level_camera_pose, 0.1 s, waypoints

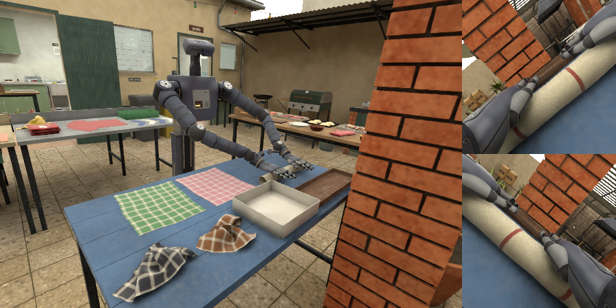R 282 540 1135, 39 88 -25, 73 -47 -50, 30, tips 53 104 76, 27 143 97, 4 153 102, -18 145 98, -40 123 85. L 410 539 1256, 25 88 -40, -49 47 73, 30, tips 56 -104 75, 27 -143 96, 4 -153 102, -17 -145 97, -40 -123 84. Base. Camera 529, 1 32 95, 100 -4 0
R570635534539588475573453450030t500500500i500500500m500500500r500500500l500500500 L602635564525588460451547573030t500500500i500500500m500500500r500500500l500500500 B500500500

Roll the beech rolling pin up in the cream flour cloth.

R572636532539588473573452451029t498501499i500499500 L604636563526588460451547573030i500500501m500501501r500501501l500499500
